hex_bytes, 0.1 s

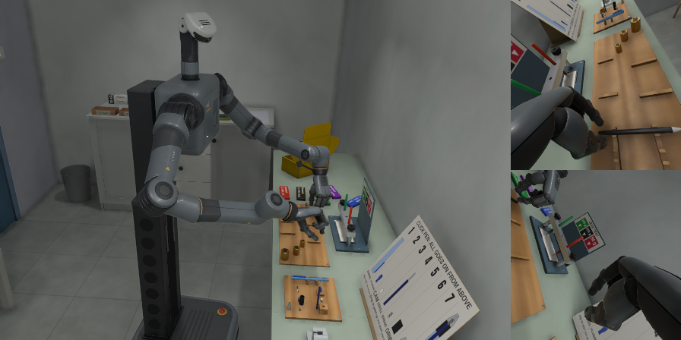R 242 746 1159, 52 85 -12, 75 -39 53, 8, tips 16 29 124, 25 63 125, 6 44 75, -13 40 67. L 282 847 1534, -20 97 17, -38 -23 89, 5, tips 17 -31 124, 25 -62 125, 6 -44 75, -13 -40 67. Base. Camera 897, 2 41 91, 100 -4 0

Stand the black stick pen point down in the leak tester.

800800800800800800EA6800800800800800800800800800800800800800800800800800800F06800800800800800800800800800800800800800800800
